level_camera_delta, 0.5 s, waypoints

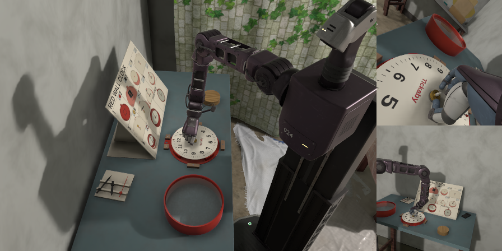R 32 1066 941, -1 100 0, -25 0 -97, 13, tips 14 21 90, 14 57 92, 6 37 61, -8 34 54, -18 33 48. Base. Camera 1092, 1 72 70, 100 -1 0

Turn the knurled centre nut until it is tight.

R504501499500387500500t500500500i500500500m499500501r500500502l501500501 B500500500
